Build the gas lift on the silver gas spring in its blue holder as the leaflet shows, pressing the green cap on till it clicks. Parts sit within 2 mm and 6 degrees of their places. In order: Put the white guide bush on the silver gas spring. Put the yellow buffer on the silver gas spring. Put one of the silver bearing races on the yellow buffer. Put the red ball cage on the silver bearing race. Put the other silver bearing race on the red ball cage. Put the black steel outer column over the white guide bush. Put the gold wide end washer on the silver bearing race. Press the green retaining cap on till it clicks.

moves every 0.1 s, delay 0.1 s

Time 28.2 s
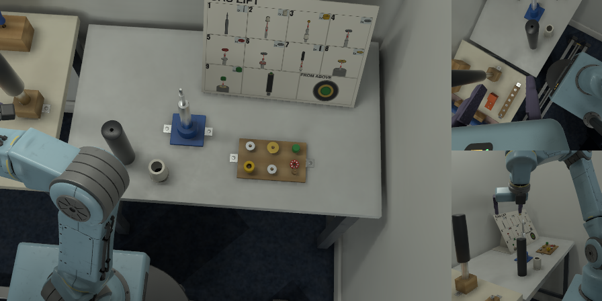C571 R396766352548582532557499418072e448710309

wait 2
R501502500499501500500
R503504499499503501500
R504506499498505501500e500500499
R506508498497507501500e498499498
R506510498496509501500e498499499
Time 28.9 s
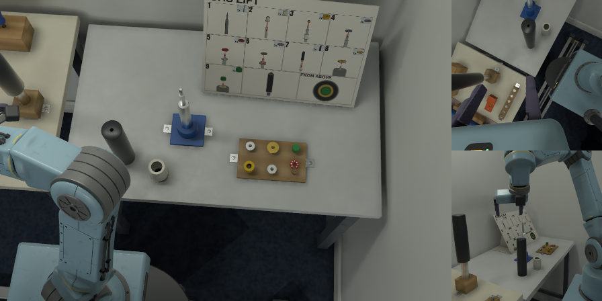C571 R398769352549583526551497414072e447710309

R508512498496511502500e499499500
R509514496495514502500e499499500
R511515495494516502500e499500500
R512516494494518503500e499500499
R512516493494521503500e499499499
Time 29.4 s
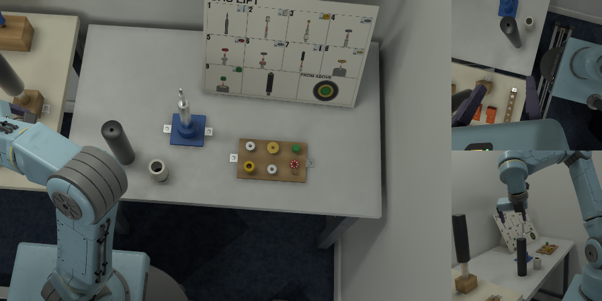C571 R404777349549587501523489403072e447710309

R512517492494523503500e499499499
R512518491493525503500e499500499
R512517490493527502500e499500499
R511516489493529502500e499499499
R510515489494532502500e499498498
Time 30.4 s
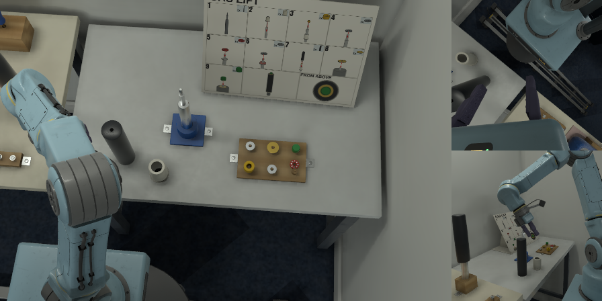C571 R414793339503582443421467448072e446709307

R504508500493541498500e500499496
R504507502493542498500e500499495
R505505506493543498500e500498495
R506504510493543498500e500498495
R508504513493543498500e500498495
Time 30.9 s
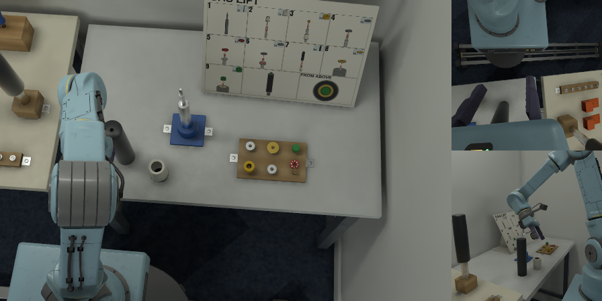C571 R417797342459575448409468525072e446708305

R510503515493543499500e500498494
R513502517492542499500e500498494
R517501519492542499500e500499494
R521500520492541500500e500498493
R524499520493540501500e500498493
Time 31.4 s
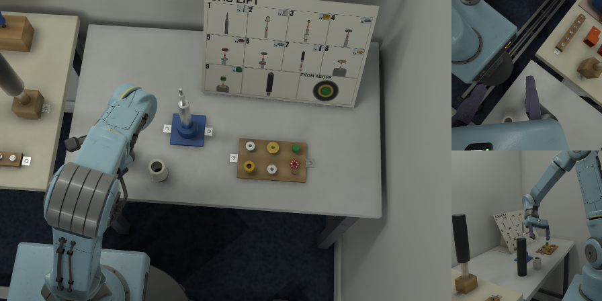C571 R426797352431570483456477587072e446707302

R527499519493539501500e499498493
R530499518493538501500e499498493
R532498516494536502500e499498493
R533497514495534503500e499498493
R533497511495533504500e499498493
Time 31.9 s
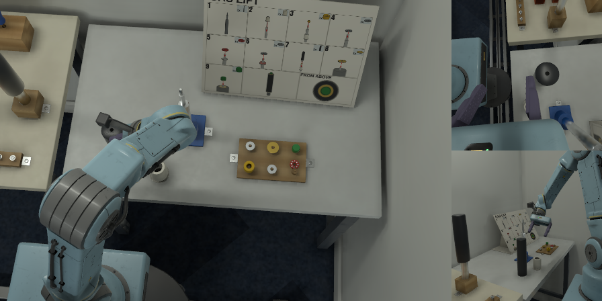C571 R441796360429568521516487598072e445706298

R533497509496530504500e499498494
R533496507497527504500
R531496505497525503500
R528496503498522503500
R526496501499519503500
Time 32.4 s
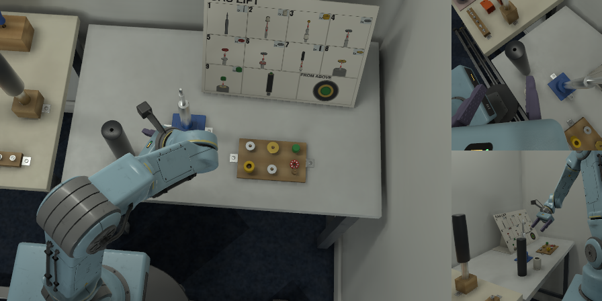C571 R460794363443565551565496576072e445706295

R523497500499517503500
R519497499499514503500
R514498499499511502500
R511499500500508501500
R506499500500504501500
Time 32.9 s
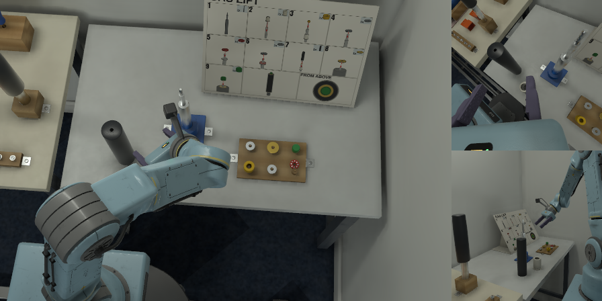C571 R468793362453563562579500561072e445705293

hold
hold
hold
R499507500500500500489e501501506
R498516500
R496530500
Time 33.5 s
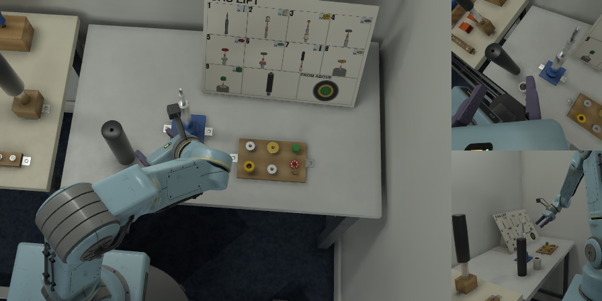C571 R468796362453563562580500560061e447706296

R495540500
R494548500500500499500
R493551500
R493551499
R494546499500501500500
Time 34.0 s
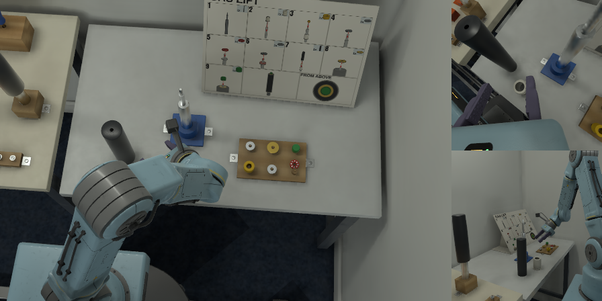C571 R465818362453563562580500560061e462715308

R496537499
R497525500
R498514500
R499507500
hold
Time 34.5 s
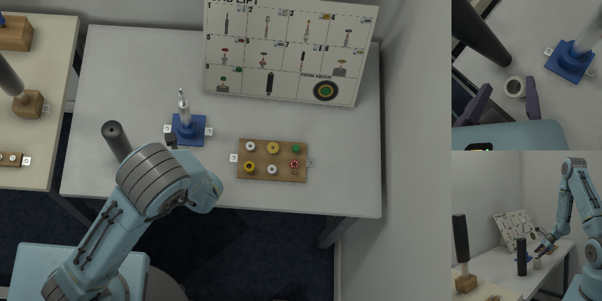C571 R463834362454563562580500560061e471723316

R500501500
hold
hold
R499505501
R498511501
R496517502
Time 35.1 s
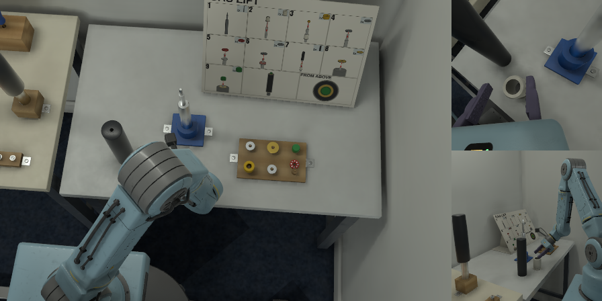C571 R463836362454564562580500560061e472725317

R495521503500500499500
R495520502
R496515500e510512506
R497509499e507507502
R499504499500501500460e504503501
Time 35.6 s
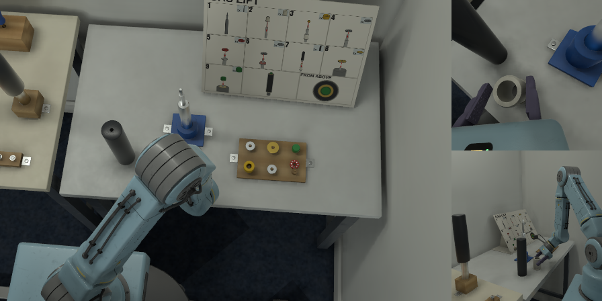C571 R461845363454564562580499560061e478732322

R499502499499501500460
R500501499499500500460
R500500500500500500460
R500499500500500500490
R500500500500500500490
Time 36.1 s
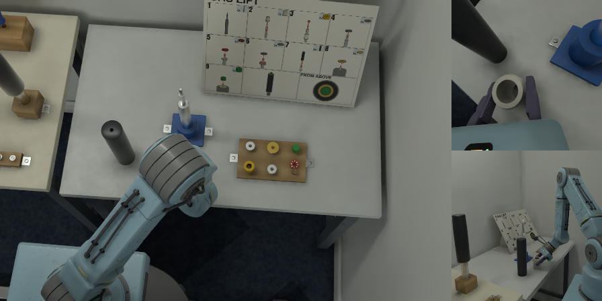C571 R460846363455564562580500559044e478732323

R500500500500500500490
hold
hold
R500493500
R500485500
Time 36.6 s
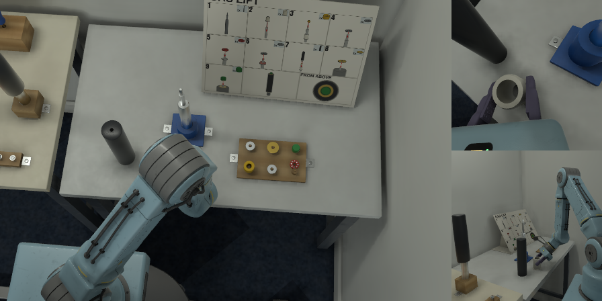C571 R461844363455564562580500559044e477731322

R501472502500501500500
R504462505500503500500
R507454509500507500500
R510452513500509500500
R511451515501511500500
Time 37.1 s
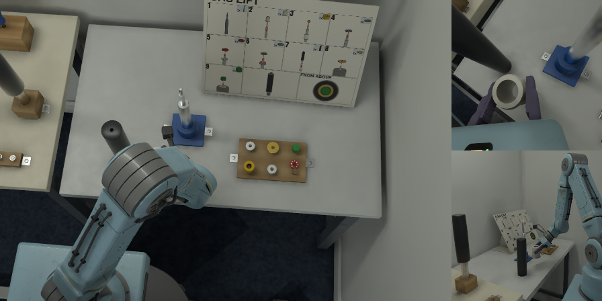C571 R464821367462564566587500550044e461716311

R512451516501512500500
R512452516500511500500
R512451517500511500500
R512451516500512500500
R512452516500512500500
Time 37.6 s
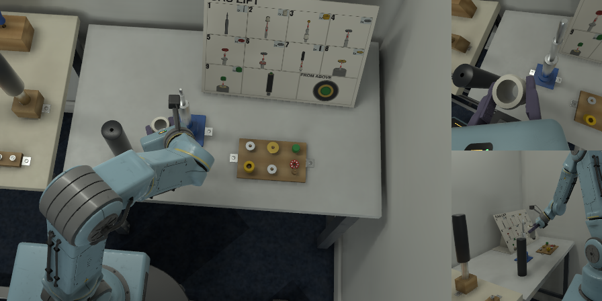C571 R471794376478564574596499529044e443705298

R513453517500512500500
R514455519500511500500
R517464523500508500500
R519477526501506500500
R516496524
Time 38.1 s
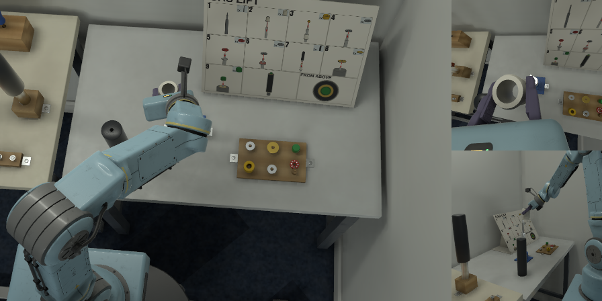C571 R479776386489563576599499515044e437704294

R511511517
R507526509500500500500
R503534503
R500531500
R500523500
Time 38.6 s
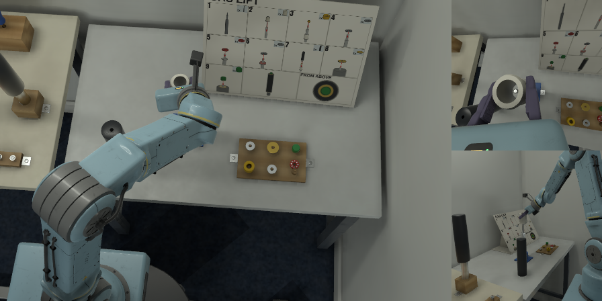C571 R482789391490563577599499514044e444707303

R499514499
R499507500
R500502500
hold
hold
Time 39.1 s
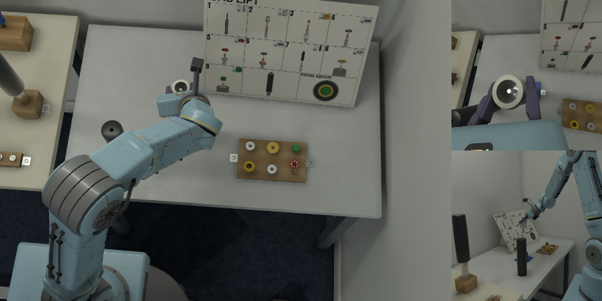C571 R482793391490564577599499514044e446708305

hold
R499507500e505502500
R499515500
R500519499500501500500
R499519500
R499518500
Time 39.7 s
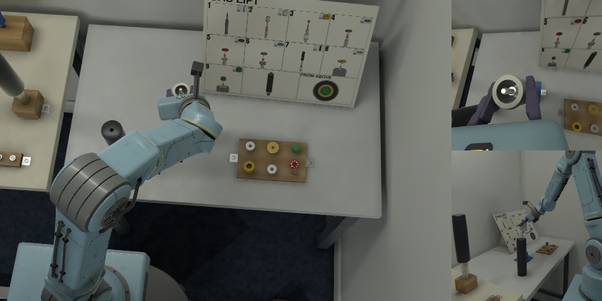C571 R482800391490564577599499514044e449710308

R499520500
R499528499
R500539500
R500546500500500501500
R500546500
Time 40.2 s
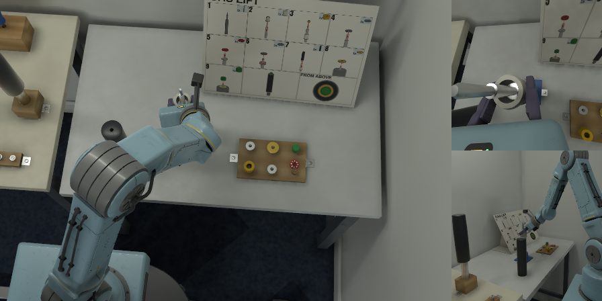C571 R482815391490564576599499514044e458717317

R500540499
R500531499
R500521499
R499513500500500500515
R500505500
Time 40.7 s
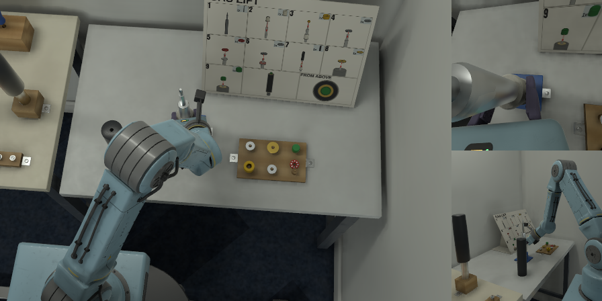C571 R482833391490564576599499514048e465726327

hold
R500500500
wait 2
R502496496
R505492490
R509485480
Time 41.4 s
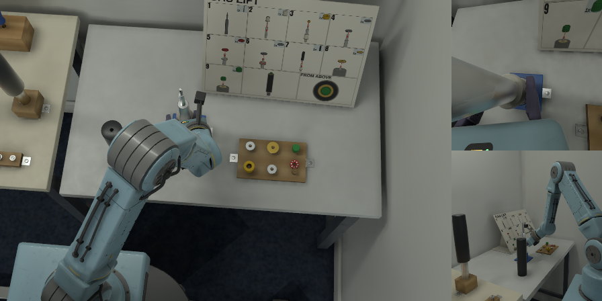C571 R483832389490564576599499514059e465725325

R511483473500502500481
R520488470500506500500e504489477
R529500471500509500500
R538509472501512500500
R540515474501513500500
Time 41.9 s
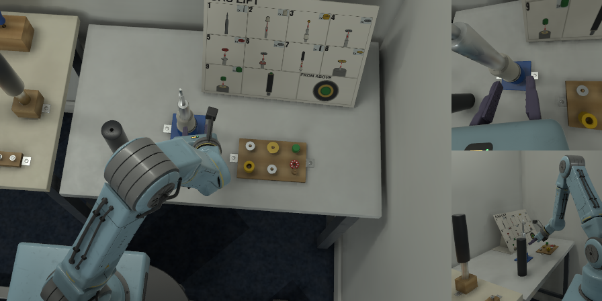C571 R495829373499563578600499501040e469721315

R542518475501514500500
R542518475501515500500
R539516477501514500500
R535515479500512500500
R526511484500509500500
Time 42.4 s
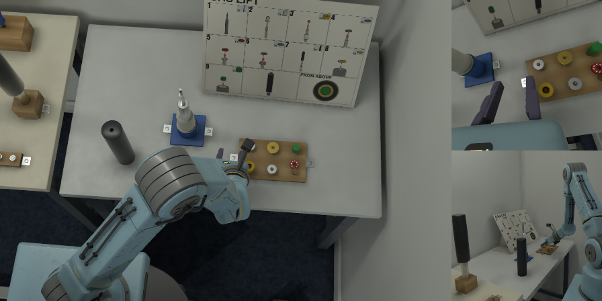C571 R516838360518562576597500477040e480729315

R518507489501507499500
R510504493500504499500
R506502496500502500500e504502496
Re503501496
hold
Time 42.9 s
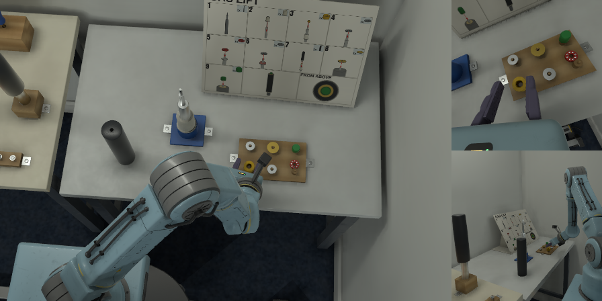C571 R521840356524561575595500470040e483731314

hold
hold
R500505502
R499510504
R499513505
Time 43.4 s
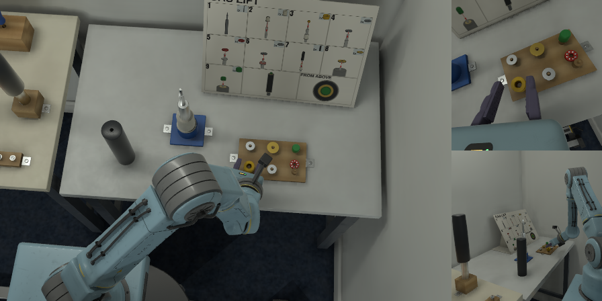C571 R521843357524562575595500470040e485733315

R498513504
R499509502
R499505500500500500460
R499502500
R499501500
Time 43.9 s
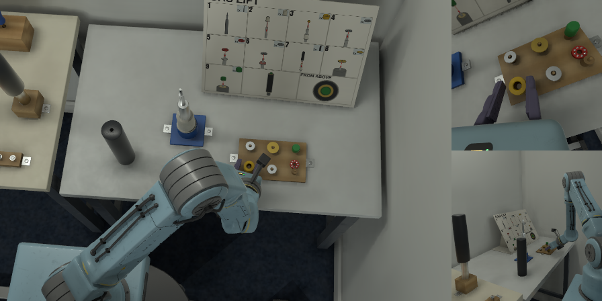C571 R521846358524562575595500470027e487736318

hold
hold
R500493500
R499485501
R496473502500499500500
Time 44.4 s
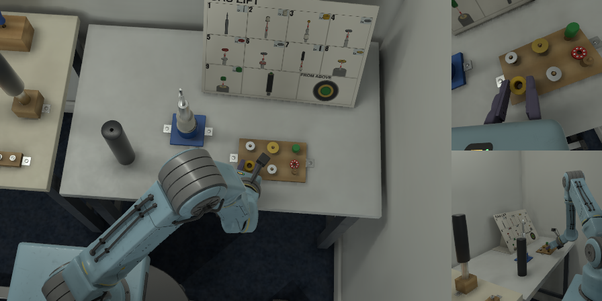C571 R520842358524562575595500470026e484734317

R493464505500497500500
R485458511500494500500
R477458517500491500500
R474459519500490500500
R473458519500490500500e469476482
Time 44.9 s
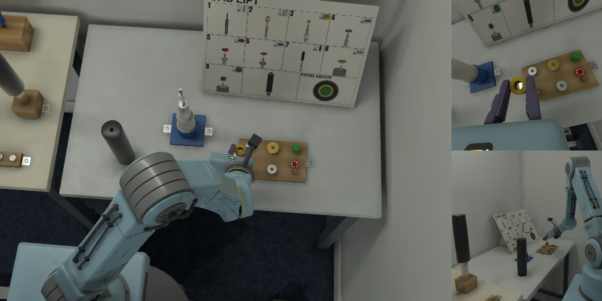C571 R512822365515561578598499481026e468719309

R473459519500490500500
R474460519500490500500
R473460520500490500500
R473459520500490500500
R473459519500490500500
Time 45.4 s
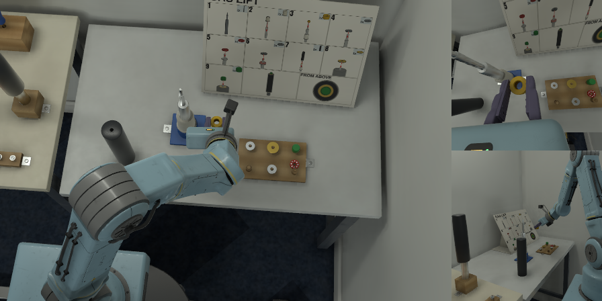C571 R497799376501561579600499499026e452709301

R472460520500490500500
R471466520500491500500
R472475520500493501500
R477487517501496501500
R484496513
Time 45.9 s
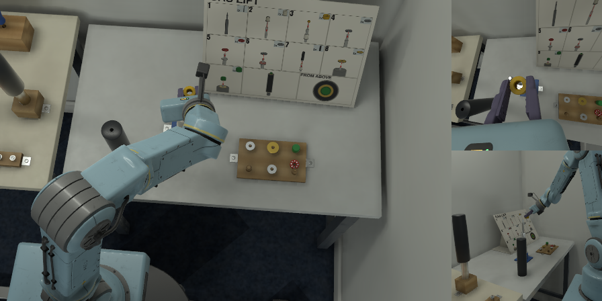C571 R483784386490561579599500513026e443706298

R491502507
R497504502
hold
R500501500
hold
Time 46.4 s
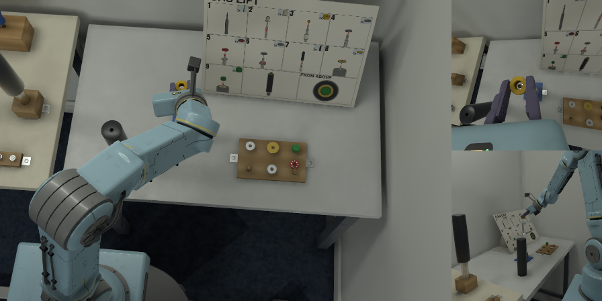C571 R481785388490560579599500513026e442706299

hold
R498504501499499500500
R497509501
R498514501
R499518500
R500516500
